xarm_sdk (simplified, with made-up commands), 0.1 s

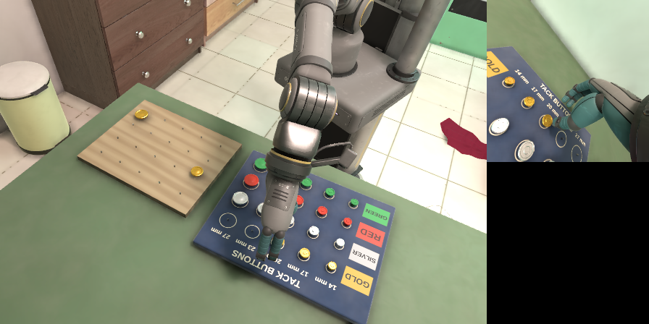R 617 318 51, 2 1 -100, 89 45 3, 32, tips 13 16 105, 20 60 105, 5 61 105. Base. Camera 863 470 553, -48 -45 -75, -74 66 7
arm.set_servo_cartesian([617.5, 318.1, 51.1, 178.4, 0.0, 116.8])
arm.set_gripper_position(338)
arm.move_thumb(13.1, 15.9, 105.4)
arm.move_index(19.6, 60.5, 105.0)
arm.move_middle(5.4, 60.7, 105.0)
base.move(0.0, 0.0, 0.0)

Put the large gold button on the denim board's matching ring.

arm.set_servo_cartesian([616.3, 284.0, 64.2, 177.9, 0.0, 115.1])
arm.set_gripper_position(325)
arm.move_thumb(13.1, 16.9, 104.7)
arm.move_index(19.6, 60.6, 105.0)
arm.move_middle(5.4, 60.8, 104.9)
base.move(-0.3, 0.0, 0.0)
